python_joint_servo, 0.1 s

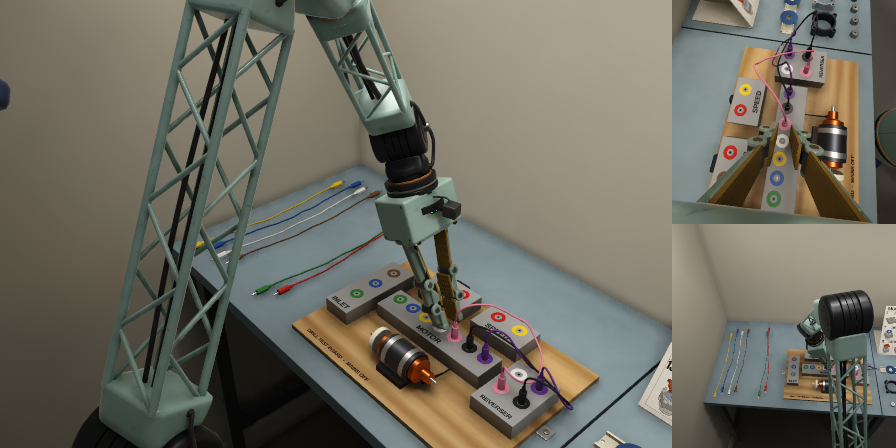R joints 74 24 124 -32 41 131, 77 -582 89, -35 -3 -94, -1 100 -2, 24. Torso joints 28. Camera -551 133 897, 67 -51 -55, -62 -78 -4
arm.servo_j([1.288, 0.424, 2.156, -0.553, 0.718, 2.292])
arm.gripper.move(0.024)
torso.move(0.028)

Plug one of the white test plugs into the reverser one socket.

arm.servo_j([1.215, 0.363, 2.160, -0.547, 0.724, 2.279])
